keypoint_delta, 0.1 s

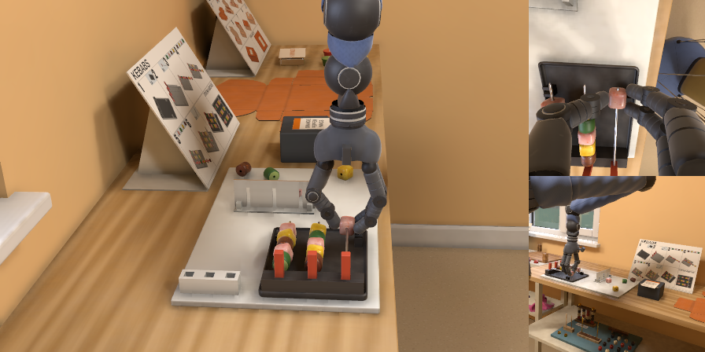R 120 584 1130, 0 100 -1, 99 0 -14, 21, tips 0 -22 176, 15 22 177, -15 22 178. Base. Camera 651, -2 40 92, 100 4 0

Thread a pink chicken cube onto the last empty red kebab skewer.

R500500500514500498486500502t500505499i500497500m500496499 B500500500
